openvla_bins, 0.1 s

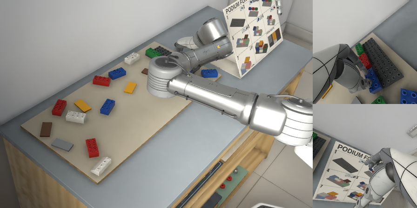R 430 -385 1517, -9 75 66, -54 -59 60, 104, tips 9 -10 133, 25 112 135, 7 113 135, -11 113 131. L 115 -169 1580, -9 75 66, 76 48 -44, 5, tips 16 -35 134, 17 -66 135, 7 -47 80, -11 -44 71. Base. Camera 979, 9 -74 -66

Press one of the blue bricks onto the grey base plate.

128 128 128 128 128 128 255 128 128 128 128 128 128 128 128 128 128 128 128 128 128 128 128 128 128 19 128 128 128 128 128 128 128 128 128 128 128 128 128 128 128
